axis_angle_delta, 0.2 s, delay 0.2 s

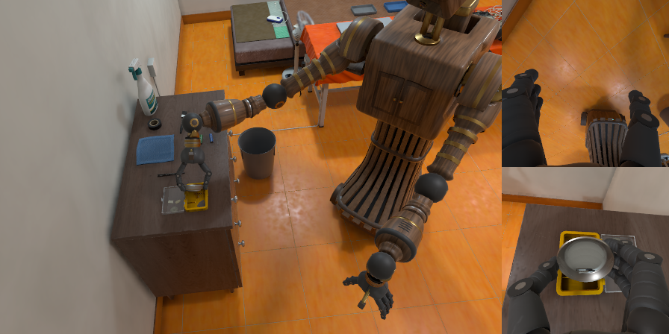R 800 -449 800, 57 43 -70, 72 -67 18, 67, tips 0 -44 145, 23 34 147, 0 40 147, -23 34 147. L 699 237 636, 0 0 -100, 0 -100 0, 126, tips 0 76 145, 23 -74 147, 0 -74 147, -23 -74 147. Camera 1229 279 1831, -46 -45 -76, -64 76 -6

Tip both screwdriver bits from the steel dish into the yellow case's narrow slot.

right position: -0.6 -0.4 -0.5; rotation: 0.62 -0.78 0.04 13.2; gripper: 5.1; thumb: 0.0 1.2 -0.1; index: 0.0 -0.5 -0.1; middle: 0.0 -1.1 -0.1; ring: 0.0 -0.5 -0.1
left position: 0.0 0.0 0.0
